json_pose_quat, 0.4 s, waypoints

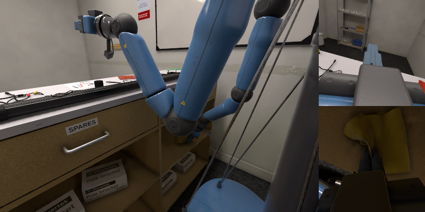R 443 -271 422, 45 18 -88, 57 -81 12, 7. L 576 322 1145, 97 20 12, 20 -98 0, 0. Camera -40 567 1041, 64 -69 -34, -74 -67 -2
{"right": {"position": [0.443, -0.271, 0.422], "rotation": [0.016, -0.918, -0.308, -0.248], "gripper": 0.007}, "left": {"position": [0.576, 0.322, 1.145], "rotation": [0.076, -0.658, -0.069, -0.746], "gripper": 0.000}}

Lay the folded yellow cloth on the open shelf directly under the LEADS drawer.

{"right": {"position": [0.443, -0.270, 0.425], "gripper": 0.031}}
